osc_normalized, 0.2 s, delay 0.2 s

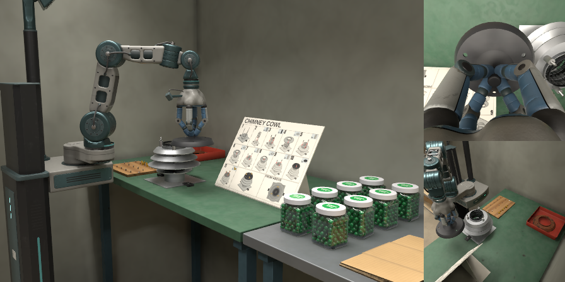R 337 -386 227, 0 0 -100, 73 68 0, 8, tips 0 -13 157, 14 0 157, 0 14 157, -13 0 157. Base. Camera -610 -1707 437, 61 78 -15, 78 -62 -1

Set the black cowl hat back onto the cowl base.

[0.058, 0.303, 0.023, 0.000, 0.000, 0.000, 1.00, 0.000, 0.000, 0.000, 0.000, 0.000, 0.000, 0.000, 0.000, 0.000, 0.000, 0.000, 0.000, 0.000, 0.000, 0.000]
